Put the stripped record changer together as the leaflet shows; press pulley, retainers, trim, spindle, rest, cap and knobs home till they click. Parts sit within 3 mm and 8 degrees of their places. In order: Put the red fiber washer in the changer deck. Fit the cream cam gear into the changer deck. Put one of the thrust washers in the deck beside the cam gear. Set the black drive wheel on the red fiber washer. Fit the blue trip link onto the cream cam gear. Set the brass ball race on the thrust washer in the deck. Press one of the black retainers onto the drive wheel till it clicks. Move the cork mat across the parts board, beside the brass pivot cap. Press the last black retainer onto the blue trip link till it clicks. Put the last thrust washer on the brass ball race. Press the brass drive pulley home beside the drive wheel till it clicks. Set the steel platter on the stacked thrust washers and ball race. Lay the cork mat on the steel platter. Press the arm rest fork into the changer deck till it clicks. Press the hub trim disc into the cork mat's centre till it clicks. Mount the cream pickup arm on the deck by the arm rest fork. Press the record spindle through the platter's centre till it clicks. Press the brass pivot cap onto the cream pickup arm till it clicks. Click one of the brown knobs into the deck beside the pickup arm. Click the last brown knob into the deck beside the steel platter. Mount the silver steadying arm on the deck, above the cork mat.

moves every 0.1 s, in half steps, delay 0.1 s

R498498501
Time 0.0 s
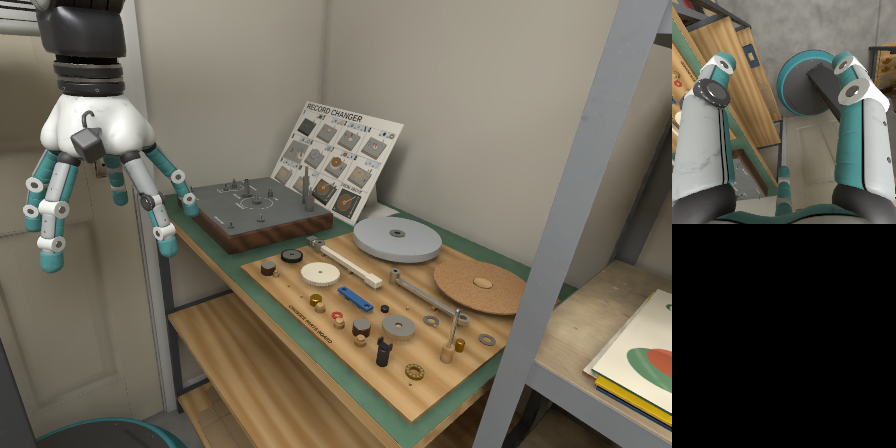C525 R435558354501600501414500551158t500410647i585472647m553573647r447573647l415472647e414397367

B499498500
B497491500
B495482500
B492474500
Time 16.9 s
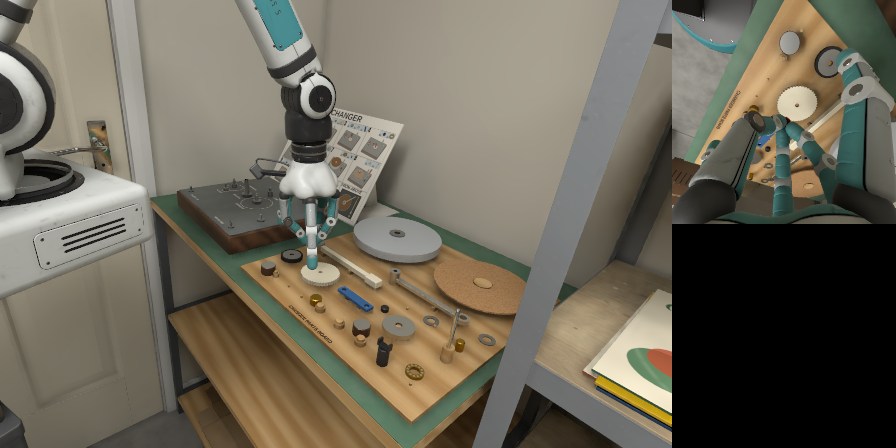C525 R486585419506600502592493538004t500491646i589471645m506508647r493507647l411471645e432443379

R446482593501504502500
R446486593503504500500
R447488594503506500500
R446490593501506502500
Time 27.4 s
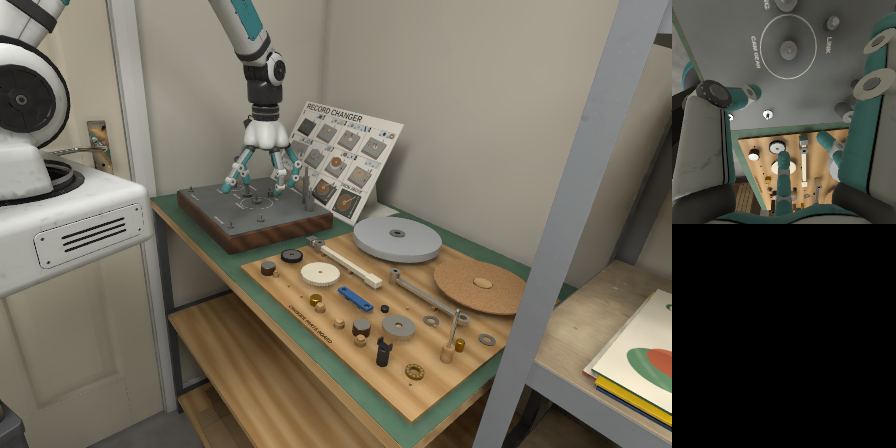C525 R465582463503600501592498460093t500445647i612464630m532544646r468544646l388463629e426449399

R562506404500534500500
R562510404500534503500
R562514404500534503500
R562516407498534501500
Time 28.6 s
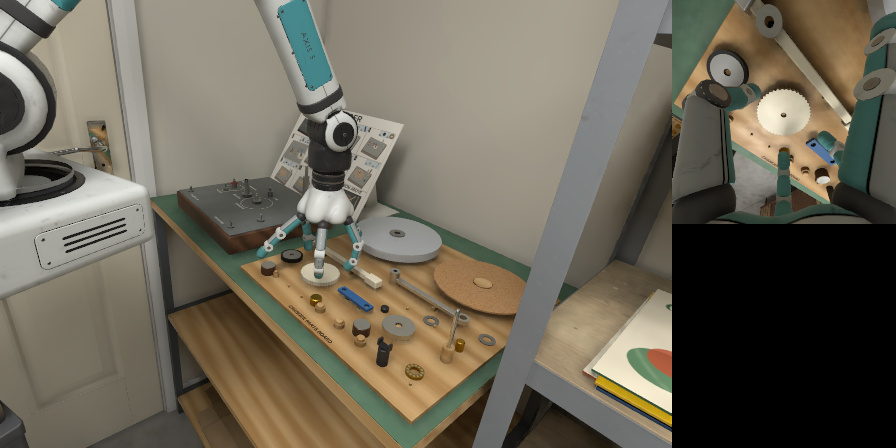C525 R497602417500600501553501415094t500445647i612464630m532544646r468544646l388463629e450454388

R499508498
hold
R499500498
hold
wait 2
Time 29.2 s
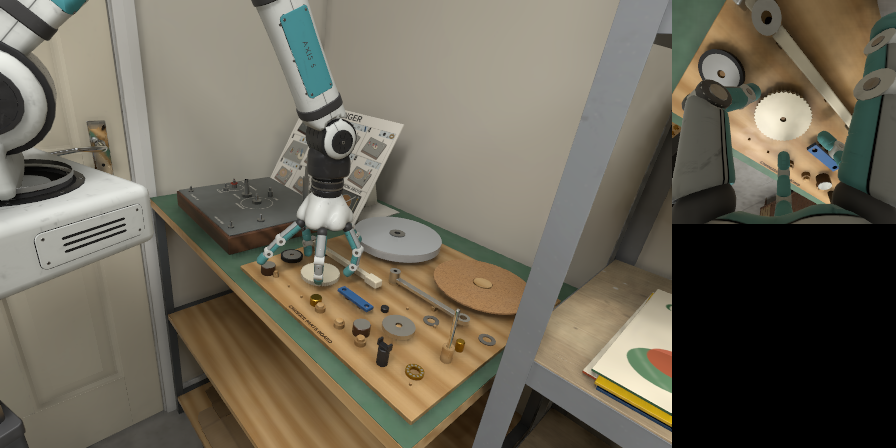C525 R497604417500600500553500415094t500445647i612464630m532544646r468544646l388463629e450455388

hold
R497498500
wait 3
R499506498
R499512498
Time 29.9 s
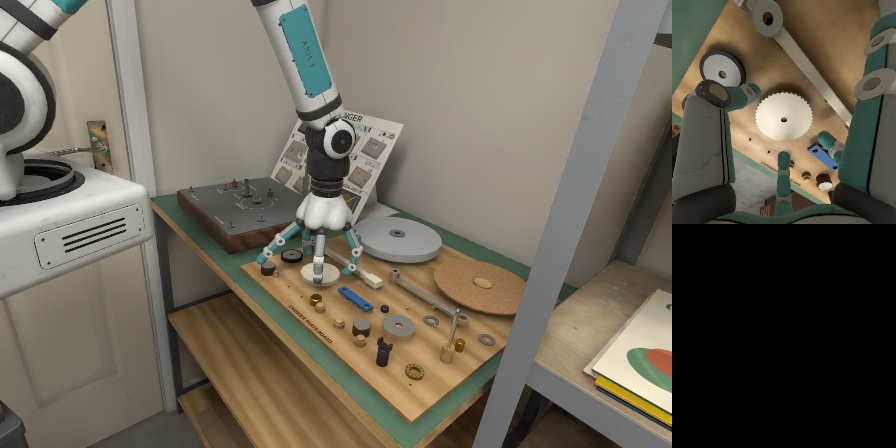C525 R497604418500600500553500415094t500445647i612464630m532544646r468544646l388463629e450455388

R499518498
R499520498
R499514498500500500500
R499508498
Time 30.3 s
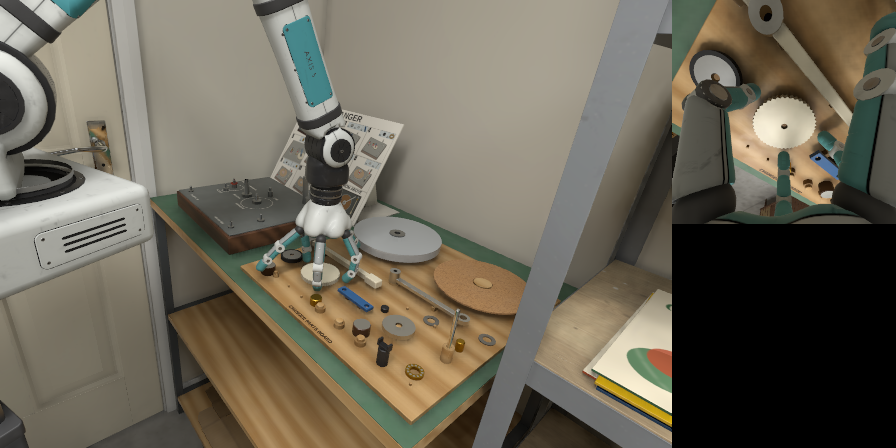C525 R497608418500600500553500415094t500445647i612464630m532544646r468544646l388463629e453458390

hold
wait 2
Rt500504500m498497500r502497500
Rt500507500m496495500r504495500
Rt500510500m494492500r506492500
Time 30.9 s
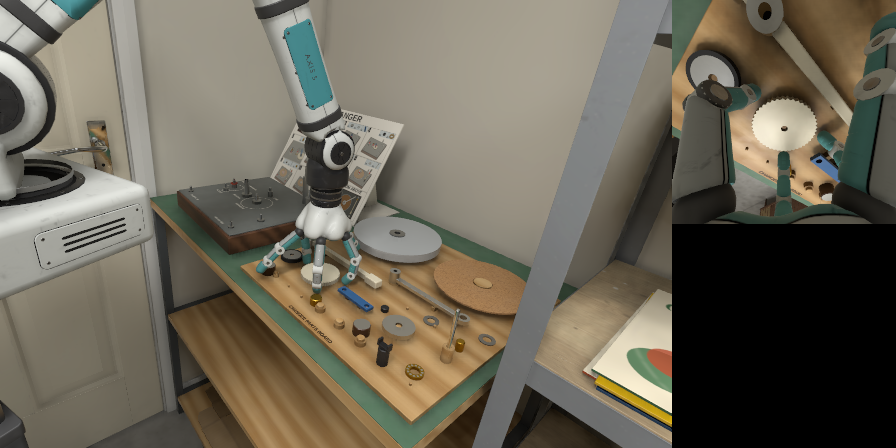C525 R496609418500600500553500415086t500450647i612464630m530541646r469541646l388463629e453458390

Rt500502500m499499500r501499500
Rt500507498i497501502m496495499r504494499l501501502
Rt500514497i494502505m493490498r508490498l504502503
Rt500518495i494502505m490487496r510487496l506502505
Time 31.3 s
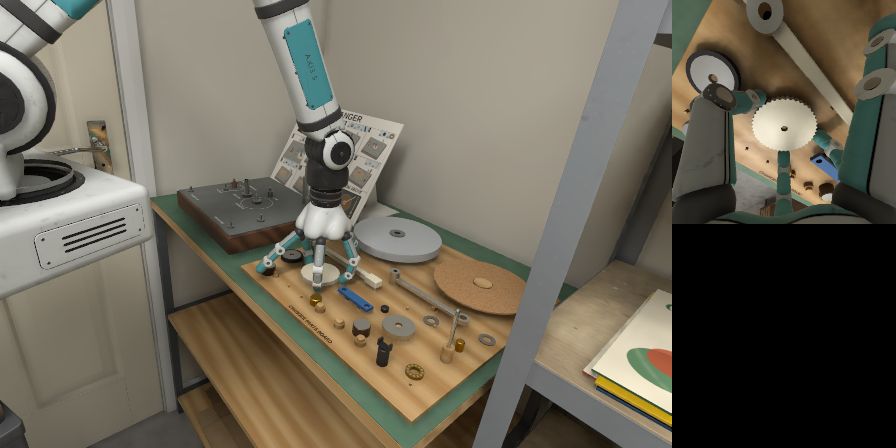C525 R496609418500600500553500415074t500456646i609465632m526536646r473537646l389464630e453458390

Ri494502505r509488497l506502505
Rt500516495i494502505m491489497r509486496l506502505
Ri494502504l506502505
Ri494502504l506502504
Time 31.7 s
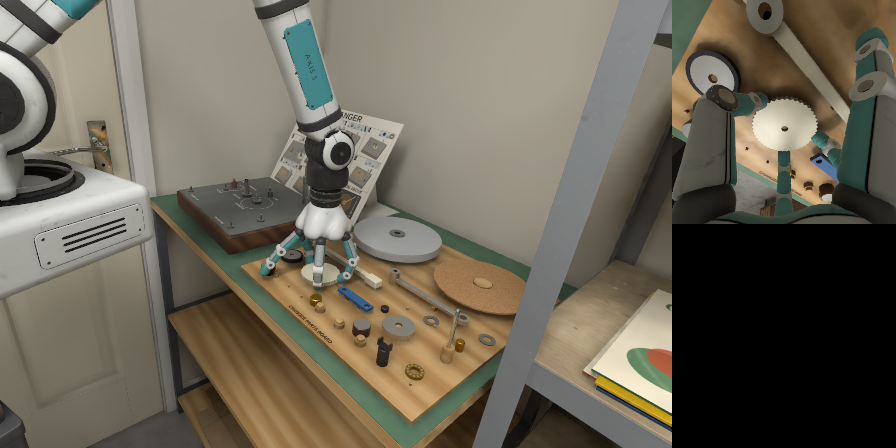C525 R496609418500600500553500415072t500457646i602467638m526535646r473536646l396466636e453458390

Ri494502504r509487497l506502504
Rt500515496i493502504m492490497r509488497l506502504
R500494500t500514496i493502504r508488497l507502504
R500486500i493502504m492491497l507502504
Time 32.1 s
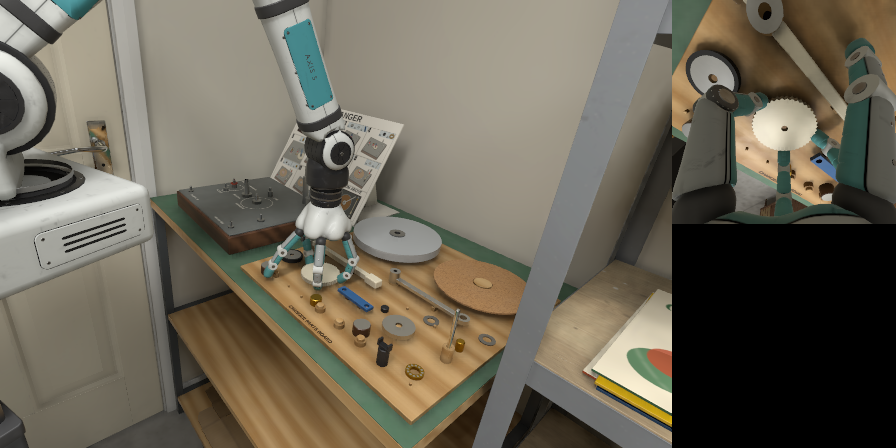C525 R497608418500600500553500415072t500457646i595469642m526535646r473537646l403469641e453458390

R497472500t500513496i494502503m493491497l507502504
R496458501m493492498r508489497l505502503
R491442511500496500500
R481426528500490500500t500513497r507489497
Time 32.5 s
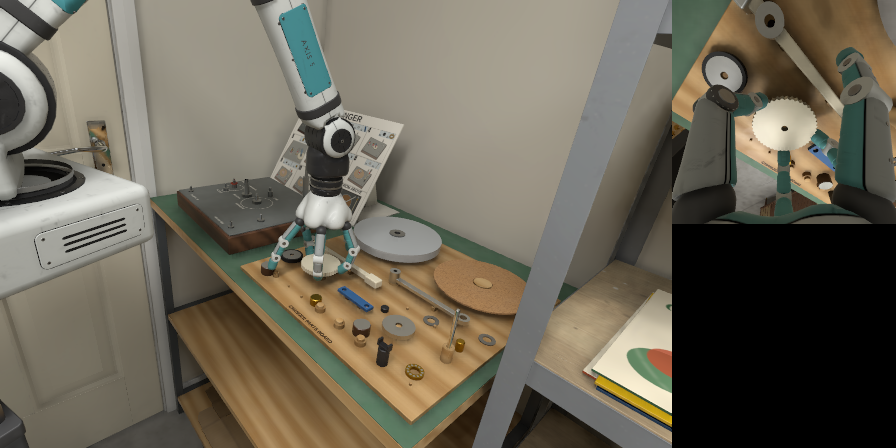C525 R495598420500600500555500416072t500457646i589471645m526535646r473537646l410471645e448453387

R468424548500482500500
R457434564500478500500t500512497
R451450576498474501500r507490497
R447462584498472501500t500511497m494493498
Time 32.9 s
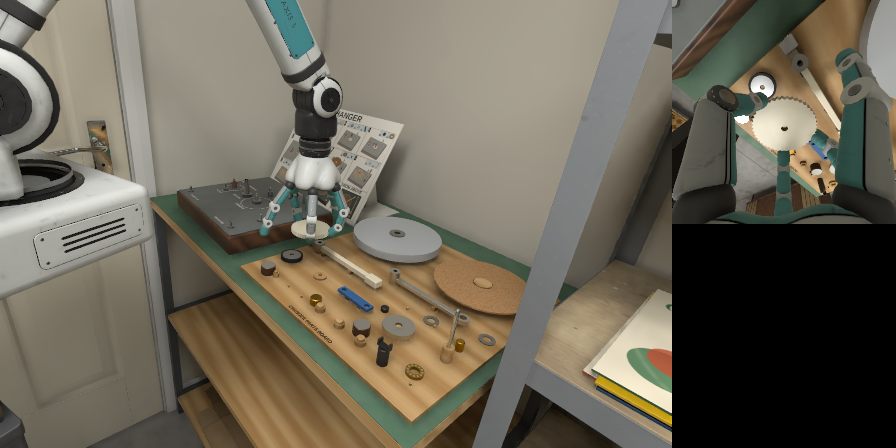C525 R486585434500600499568499427072t500457646i589471645m526535646r473536646l411471645e436447388

R444474587501470502500r506491498
R444482587503470500500t500510497
R444488587501470502500m495494498
R443492589501470502500
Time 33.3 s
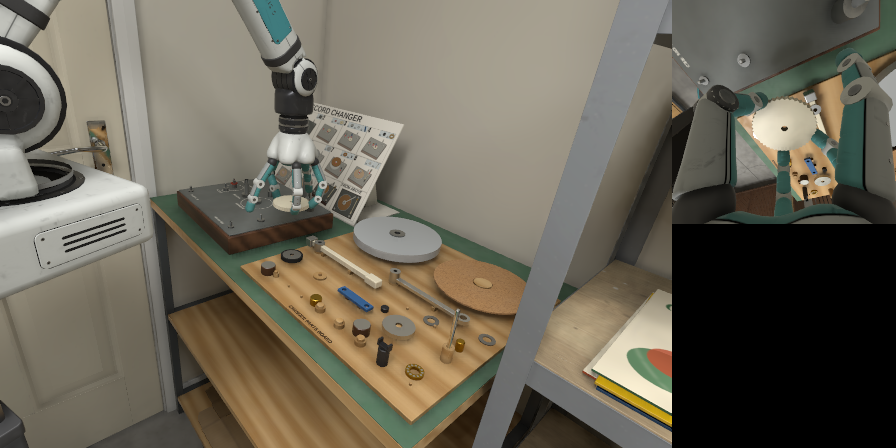C525 R474582453500600500583499444072t500457646i589471645m525535646r473537647l411471645e431448394

R443496589501470502500
R442500588501470502500
R442502588501470502500
R445506588503470500500
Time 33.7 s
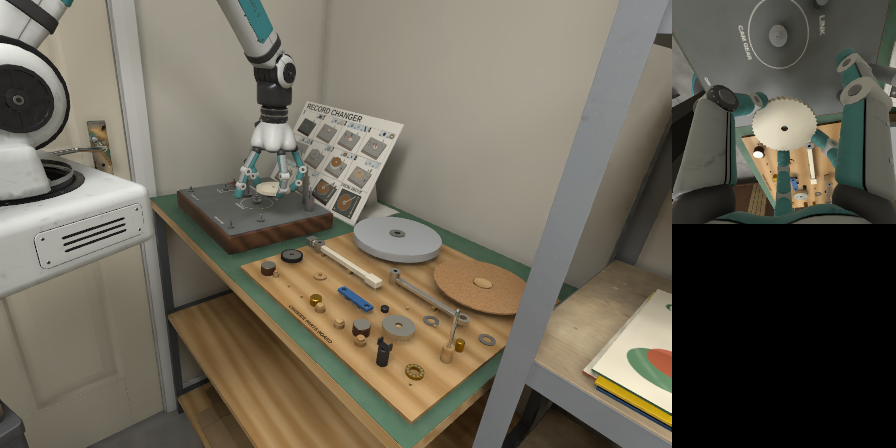C525 R462582470500600499592500461072t500457646i589471645m526535646r473537647l411471645e427452404

R447514581502470499500
R454526570500474500500
R469532549501482502500
R486530522
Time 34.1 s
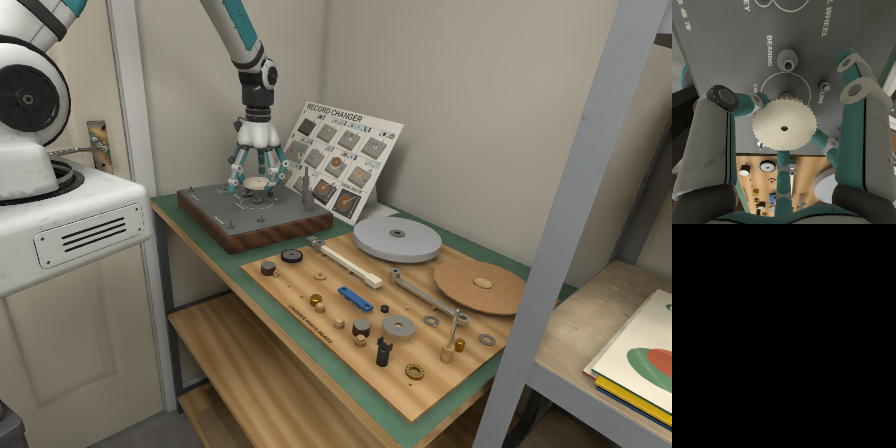C525 R452589486500600499598500480072t500457646i589471645m526535646r473537647l411471645e425458414

R497522502
R500512497
hold
hold
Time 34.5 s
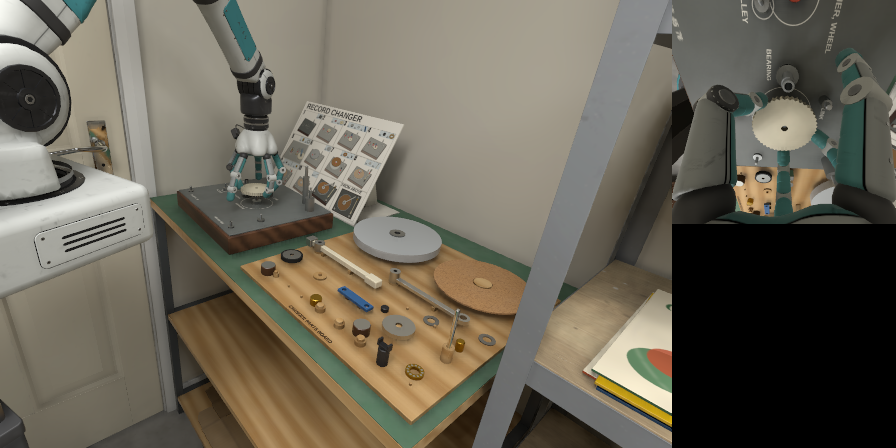C525 R452591487500600500598500480072t500457646i589471645m526535646r473537647l411471645e425460416

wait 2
R502498496
hold
R502498496
hold
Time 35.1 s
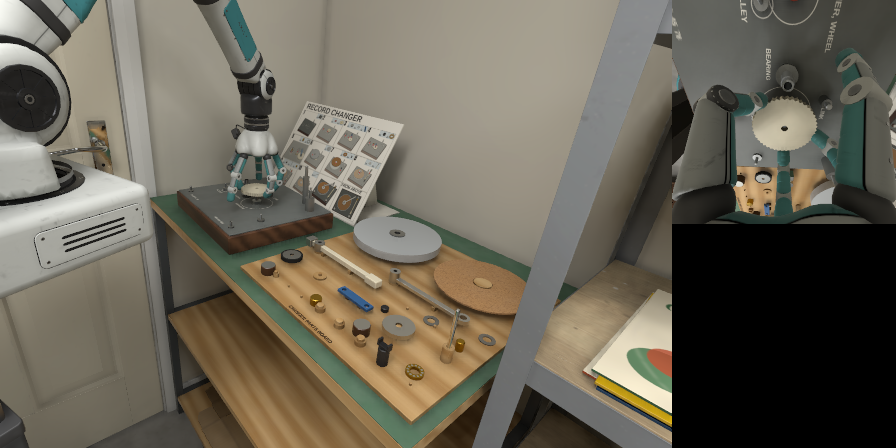C525 R452591486500600500598500480072t500457646i589471645m526535646r473537647l411471645e425460416

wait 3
R499502496
R499504496
R499506496
R500508497
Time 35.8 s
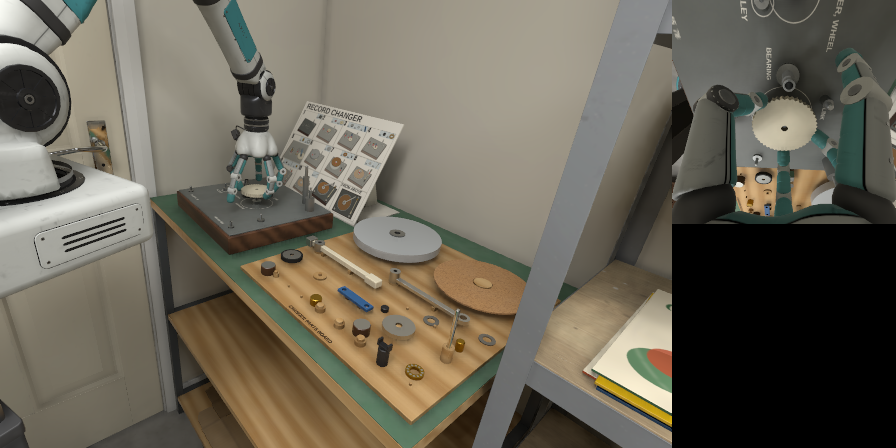C525 R452592486500600500598500480072t500457646i589471645m526535646r473537647l411471645e425460416

R500508497
R500508497
R500508497
R502508496
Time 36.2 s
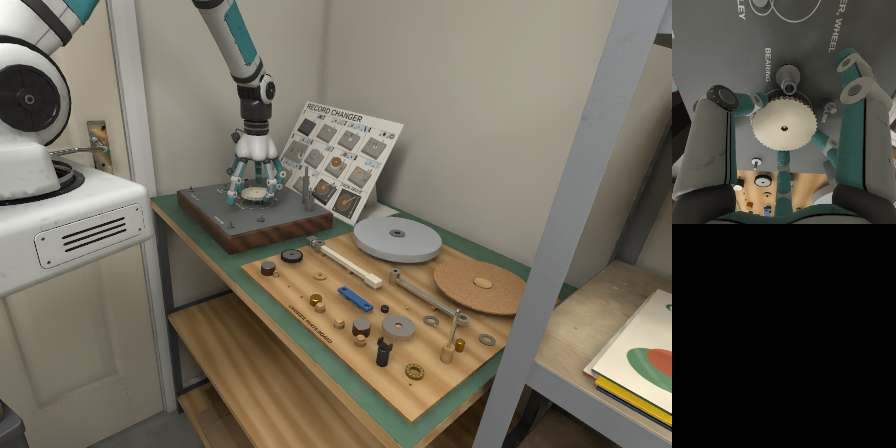C525 R452595486500600500598500480072t500457646i589471645m526535646r473537647l411471645e426461417

R502508496
R500508497
R500508497
R500506497
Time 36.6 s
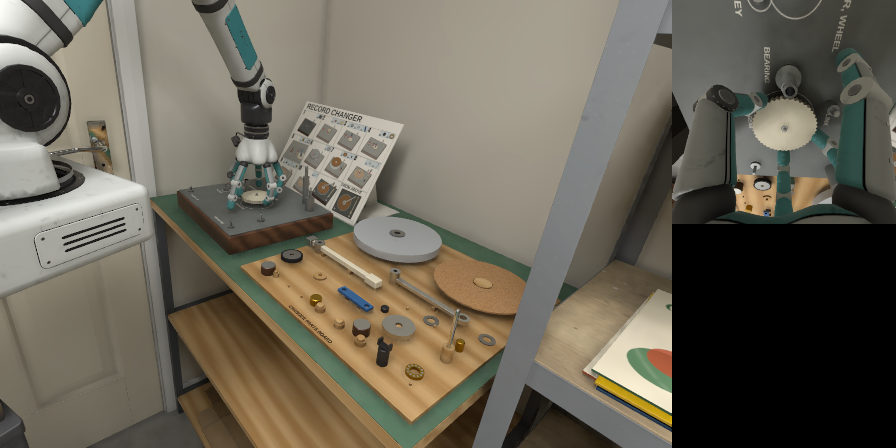C525 R452597486500600500598500480072t500456646i589471645m526535646r473536647l411471645e426463418

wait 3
Rt500505499m497497499r503495499
Rt500499500m500499500r500499500
Rm500501500r500501500
Rm500501500r500501500
Rt500499500m500501500r499501500
Rm501501500r499501500
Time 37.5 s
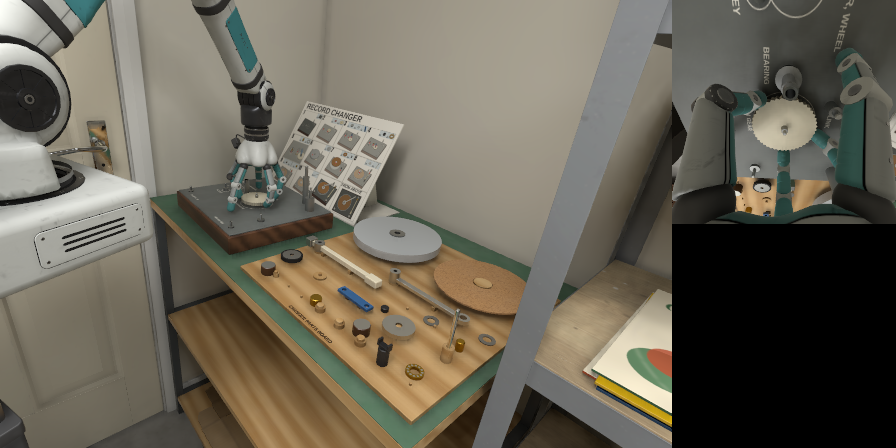C525 R452597486500600500598500480077t500454646i589471645m527537646r472538647l411471645e426463418

Rt500495500i502499499m503505500r497504500l498499499
Rt500493500i512496493m504506500r496505500l488496493
Ri513496492m504505500r498504500l486495491
Ri513496492r499502500l486495491
Ri511497492l488496491
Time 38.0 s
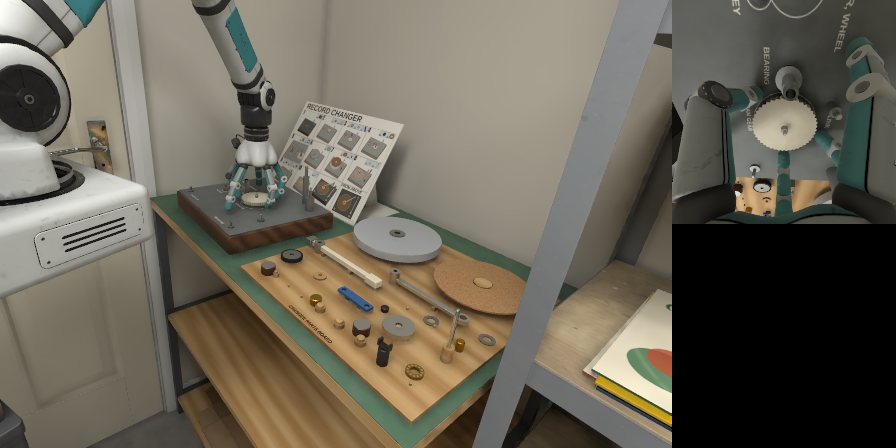C525 R452597486500600500598500480089t500447646i601467638m531542646r469542647l398467638e426463418

Ri509497494l490497492
R500494497i507498494
R500486497i505498496
R500474497i502499498
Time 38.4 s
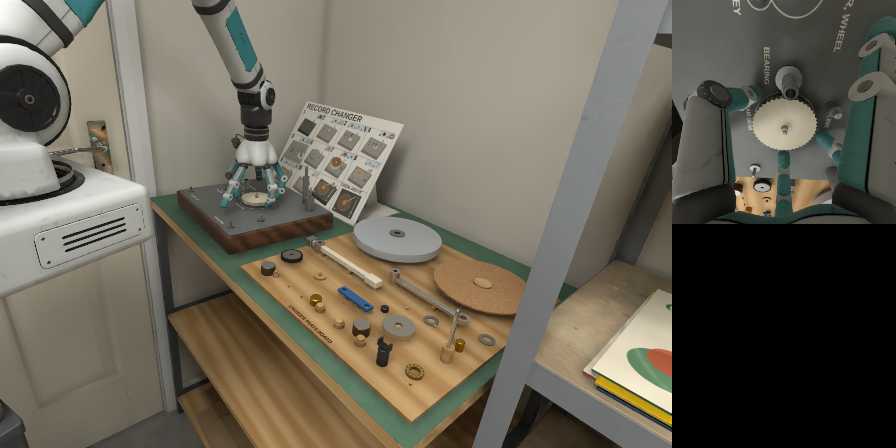C525 R452596486500600500598500480089t500447646i610464632m531542646r469542647l388464630e426462418

R500460497i504499496
R500462497i502499498l499500499
R500476497
R502490499i502499498
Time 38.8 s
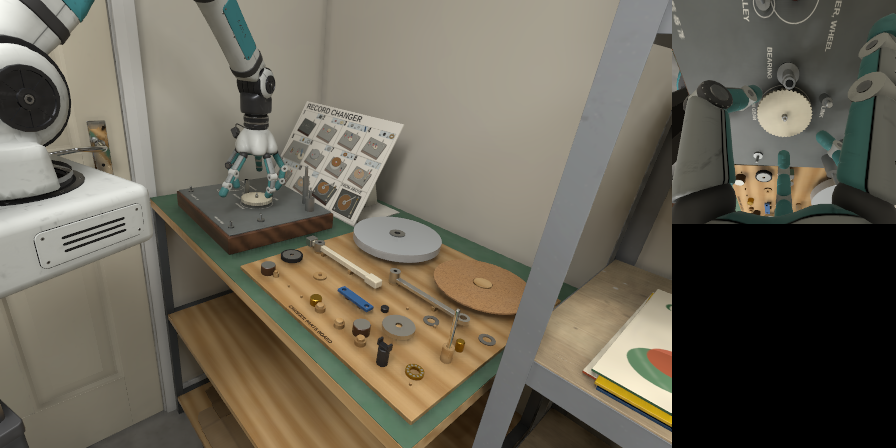C525 R452590486500600500598500480089t500447646i612464630m531542646r469542647l388464629e425459415

Ri501500499
hold
hold
Rt500504501i496501503m499499501r501499501l504501504
Rt500522504i480508516m495494505r504496504l522509517
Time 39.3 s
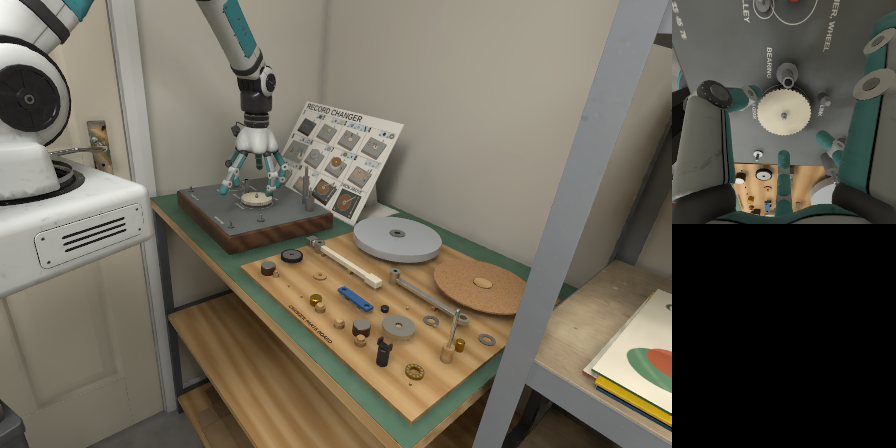C525 R452589486500600500598500480087t500449647i610464631m531542647r469542647l389464631e425459415

Rt500544501i446521527m491489507r511488508l554522527
Rt500560491i426528523m487484507r516483507l572529523
Rt500555482i432525512m487483504r515483504l565526511
Ri458515501m492489502l542516501
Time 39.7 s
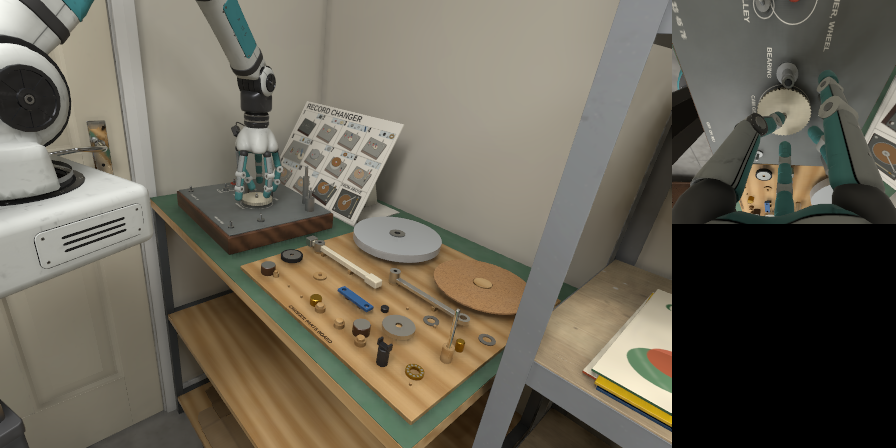C525 R452589486500600500598500480036t500508643i546489658m521529655r482529656l453490657e425459415

Rt500516489i480507498
Rt500504497m498497499r503496499l508503498
Rt500497502i488503491m493490490r506490491l511502492
Rt500484511i493499476m496493476r502495476l507498476
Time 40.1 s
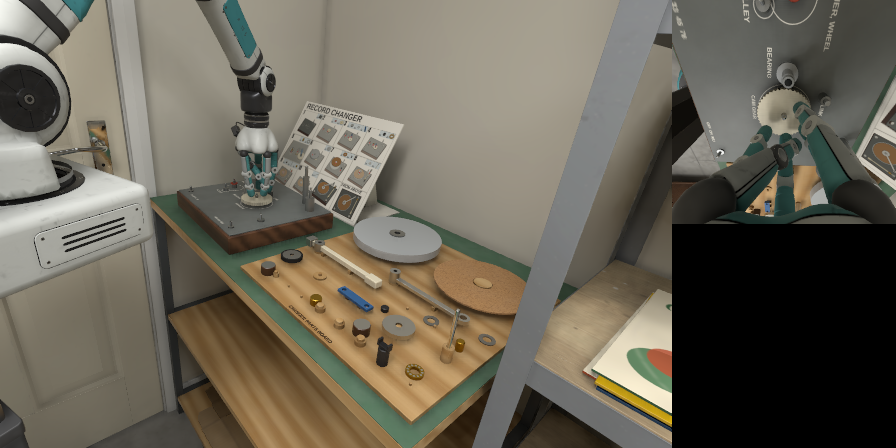C525 R452589486500600500598500480030t500522633i523496655m514520653r489520653l476498654e425459415

Rt500481512i500496459m500499461r497501460l503495460
Ri509494465m503504462r494507465l493493462
Rt500488507m503508475l490494477
Rt500492504m503506491
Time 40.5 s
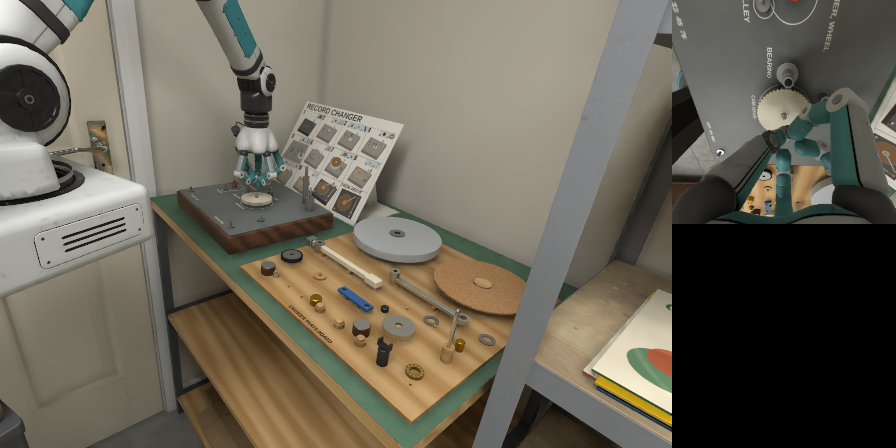C525 R452589486500600500598500480018t500505644i522493613m513518611r486519613l478493611e425459415

Ri504499497m503504498r498503497l496499497
Ri502499496r499502496
R504496492l499500499
R513496484i500500498r500500498
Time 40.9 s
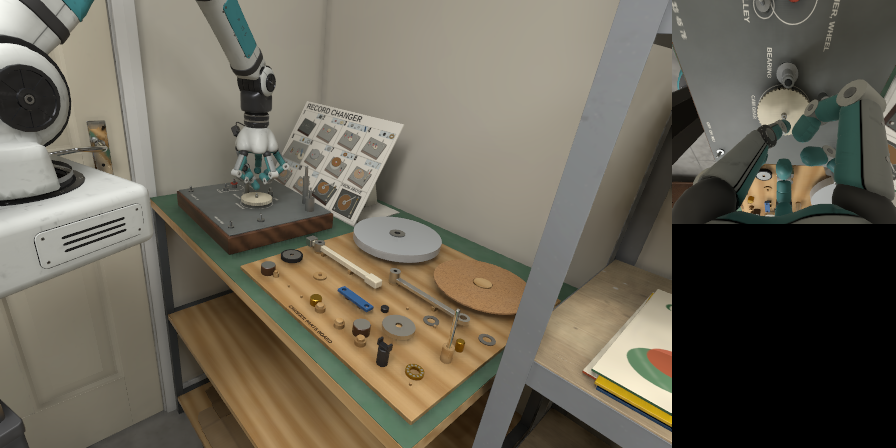C525 R452589486500600500598500480020t500500646i526492609m516522609r484522608l474492608e425459415

R528496468
R546498448500502500500
R562498432500504500500
R570498423500504500500
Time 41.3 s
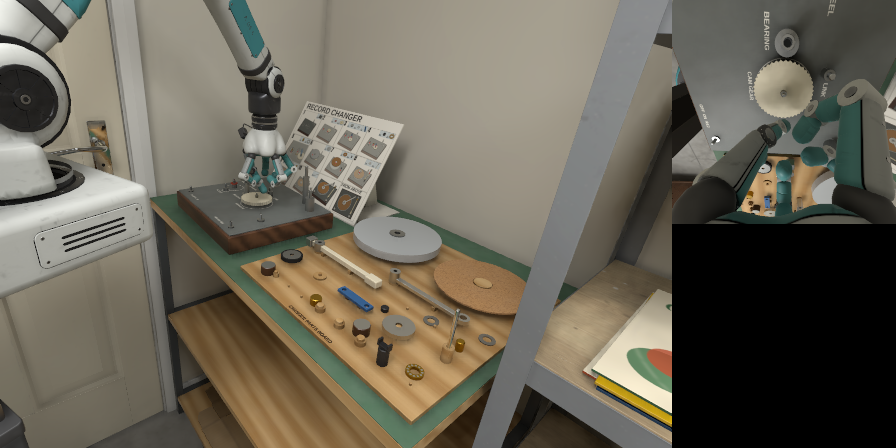C525 R462589476500600500598500478020t500500646i526492608m516522609r484522608l474492608e429456410

R573498419500504500500
R574500418500504500500
R575498420499504498500
R574498418499504498500
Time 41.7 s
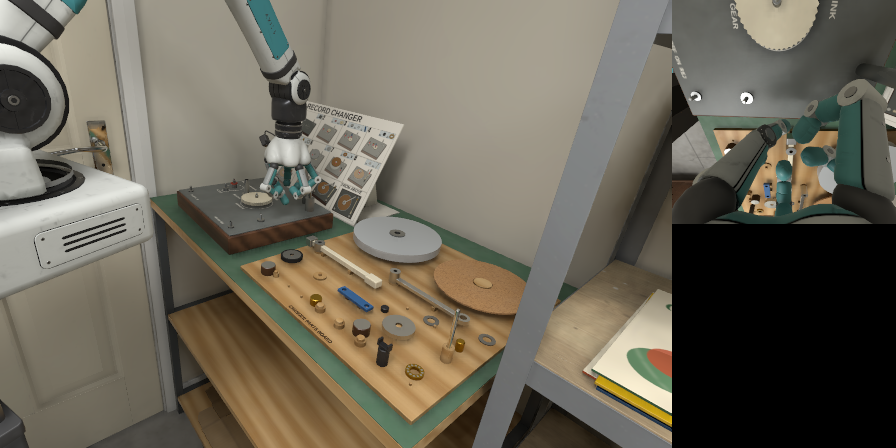C525 R478589460500600500597500475020t500500646i526492608m516522609r484522608l474492608e435454402

R573500419500504500500
R573502419500504500500
R574502421499504498500
R574500421499504498500
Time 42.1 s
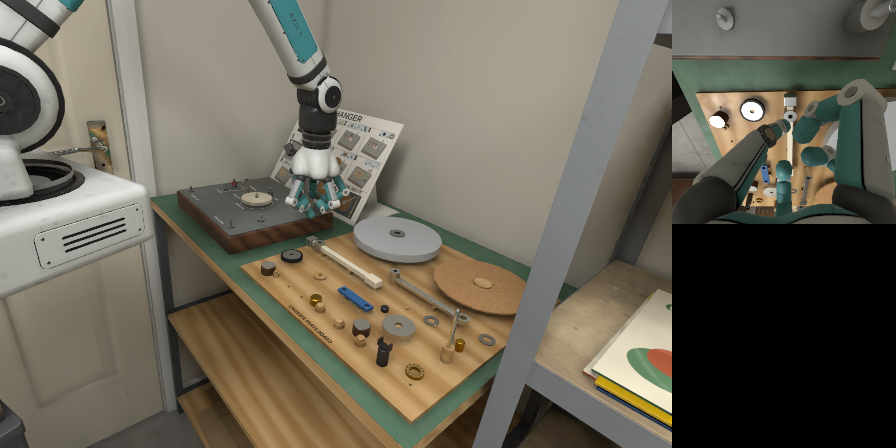C525 R496590441499600500596501472020t500500646i526492608m516522609r484522608l474492608e442453395

R574500421499504498500
R573502419499504498500
R573504419499504498500
R573506419500504500500
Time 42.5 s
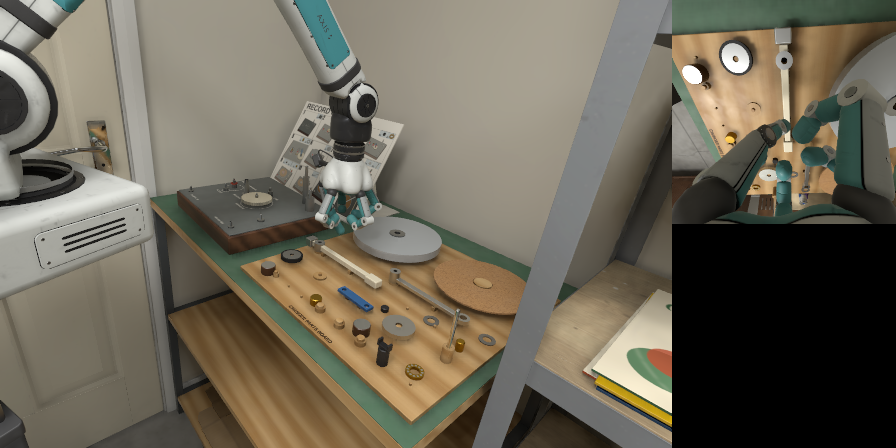C525 R510590426500600500595500470020t500500646i526492608m516522609r484522608l474492608e450455388

R574506421500504500500
R573506419499504498500
R571506420499504498500
R571508420499504498500
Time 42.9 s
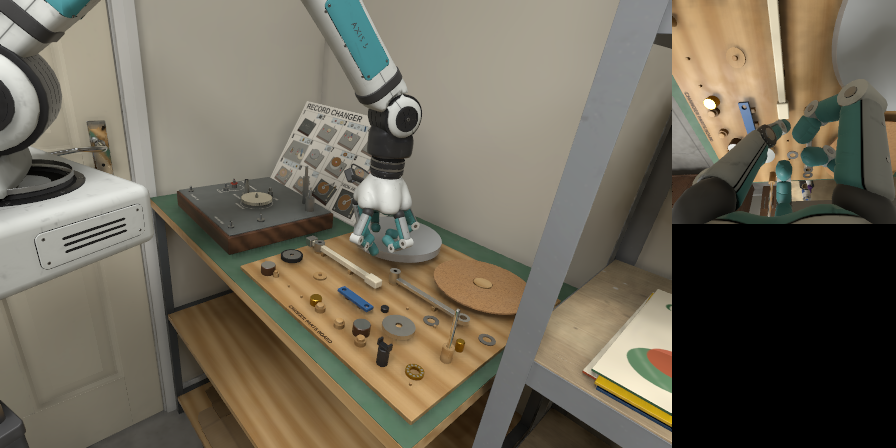C525 R528592407500600500594501467020t500500646i526492608m516522609r484522608l474492608e458458381

R571512420499504498500
R572516422499504498500
R567522428500504500500
R557532435500504500500
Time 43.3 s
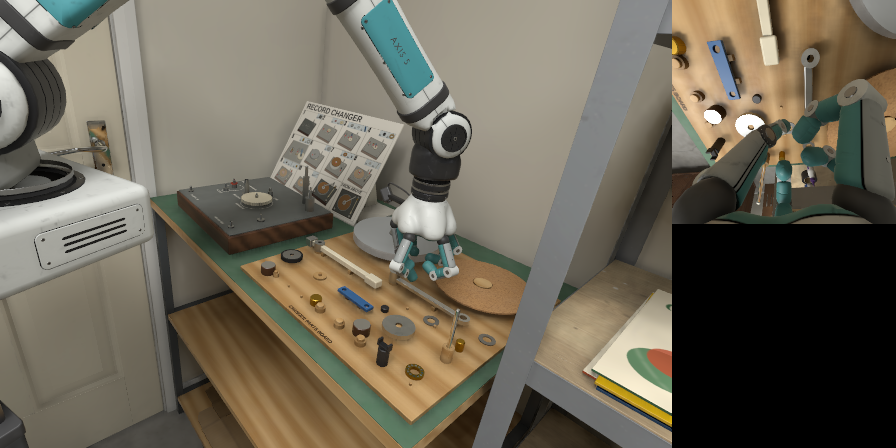C525 R543597391499600501593501464020t500500646i526492608m516522609r484522608l474492608e468466374

R539534455
R518532477
R503522493
R496512501
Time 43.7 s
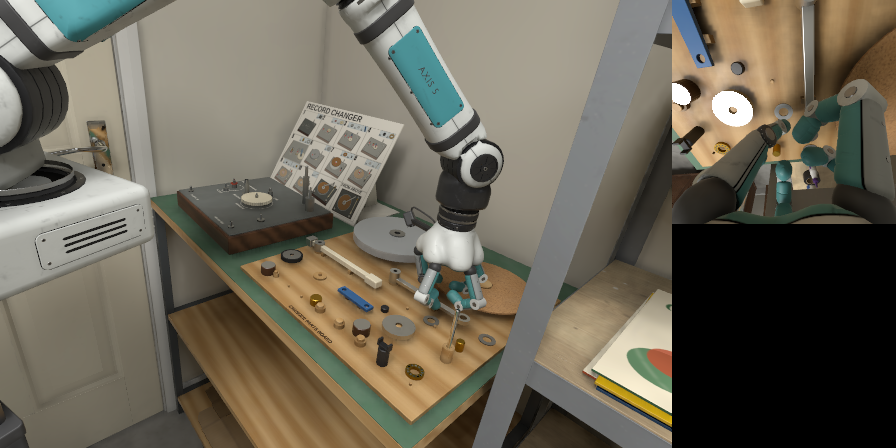C525 R547603387499600500593501463020t500500646i526492608m516522609r484522608l474492608e473472372

hold
hold
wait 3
R496498501
R494498502
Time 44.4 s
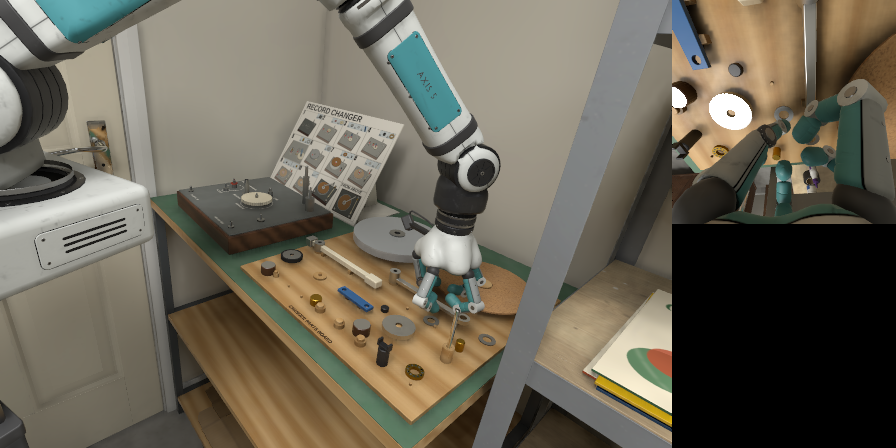C525 R547604387500600500593500463020t500500646i526492608m516522609r484522608l474492608e473472372

hold
hold
hold
R499508498
R498516501
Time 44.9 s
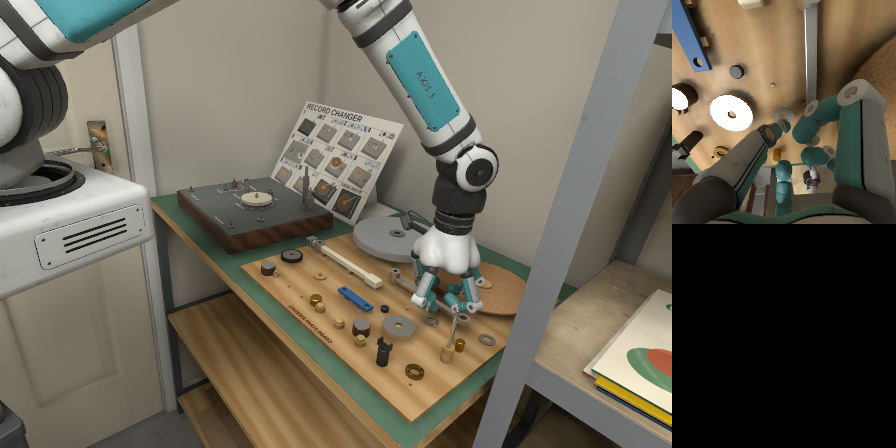C525 R547604387500600500593500463020t500500646i526492608m516522609r484522608l474492608e474472373

R498520501
R497518500
R496514498
R497508500
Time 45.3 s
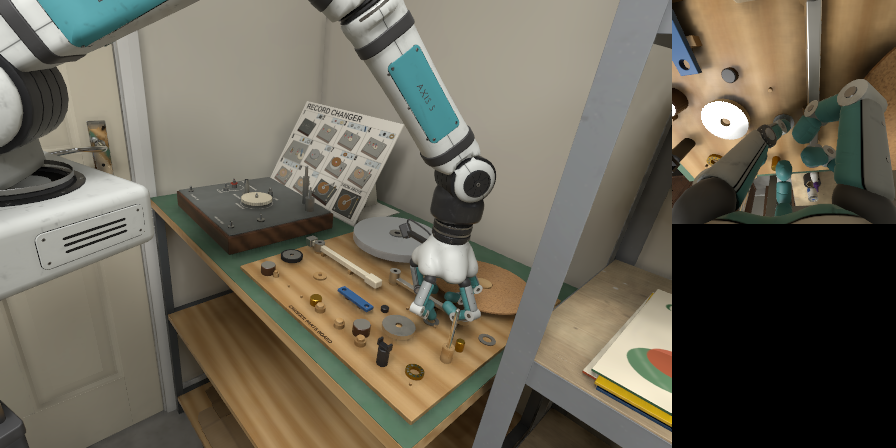C525 R547609387499600500593501463020t500500646i526492608m516522609r484522608l474492608e475475373

R492502506
R484502509
R475502506
R470500499t500497502
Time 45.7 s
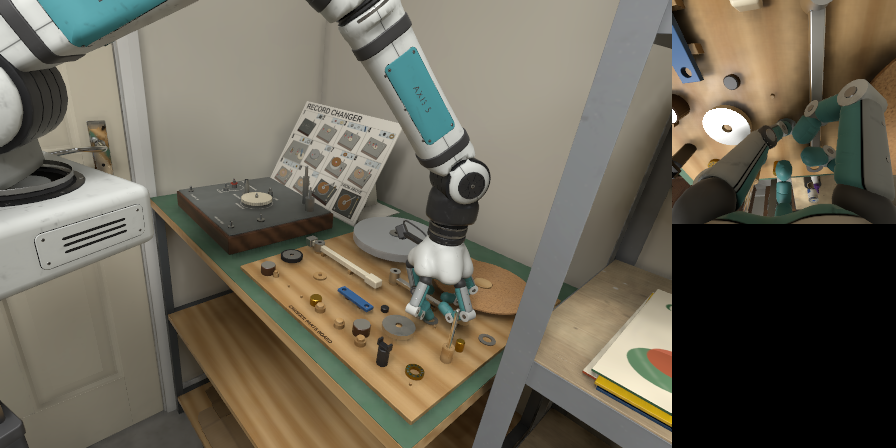C525 R544609389500600500593500463022t500503645i526492608m516522609r484522608l474492608e474474374

R470500492t500495503
R474500491
R483500493t500494503
hold
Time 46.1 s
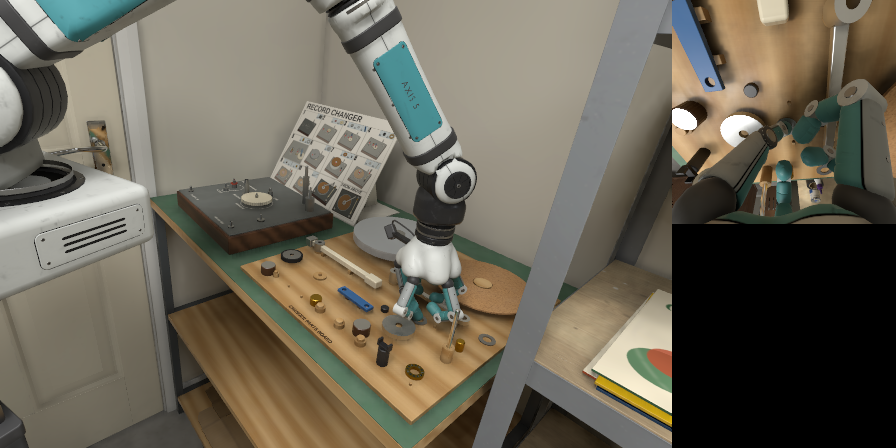C525 R540609387500600500593500463022t500502645i526492608m516522609r484522608l474492608e472471373

Rt500494503
Rt500494504
Rt500494504
R496500498t500493504
R496498498t500494503
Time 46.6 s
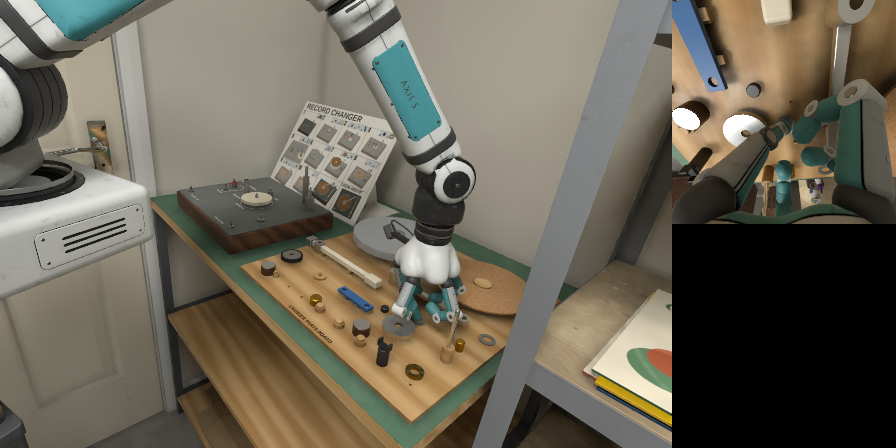C525 R540609387500600500593500463021t500502646i526492608m516522609r484522608l474492608e472471373

R494494499t500494503
R494488499t500493503
R497476500t500493503
R499468498t500501499
